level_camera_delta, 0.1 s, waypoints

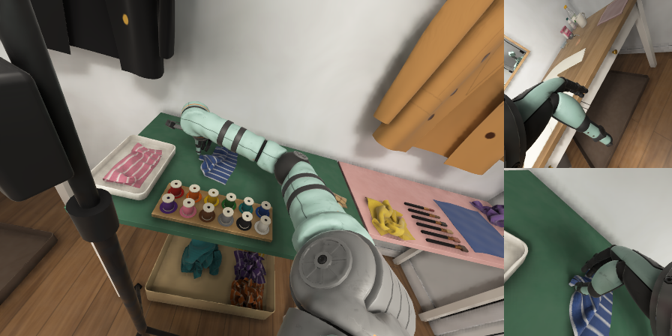R -67 452 585, -3 100 2, 31 -1 95, 21, tips 13 22 105, 18 56 106, 3 56 105. L -541 331 32, 0 100 0, 89 0 -45, 81, tips 13 10 103, 18 -89 104, 3 -89 105. Base. Head -55 30. Camera 499, 17 63 76, 97 -26 0

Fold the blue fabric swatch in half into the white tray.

R502522500500499500501t500500500i500500500m500500501 L500500500500499500500 B500500500 E502500
